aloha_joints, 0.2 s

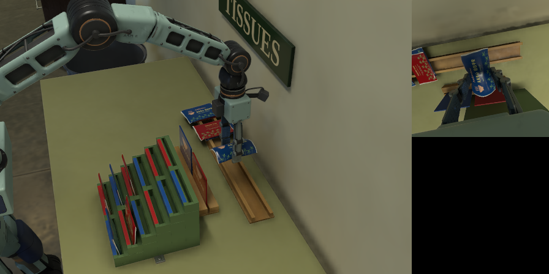R joints 5 56 9 65 -9 59 -1, 665 -8 131, 0 0 -100, 9 -100 1, 57. Torso joints 432. Base. Camera 274 -968 971, 25 75 -61, 95 -32 -1
[0.095, 0.976, 0.160, 1.140, -0.160, 1.033, -0.011, 0.41, 0.432, 0.000, 0.000, 0.000]

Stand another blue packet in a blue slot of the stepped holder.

[0.084, 0.823, 0.164, 1.319, -0.143, 1.015, 0.034, 0.41, 0.432, 0.000, 0.000, 0.000]
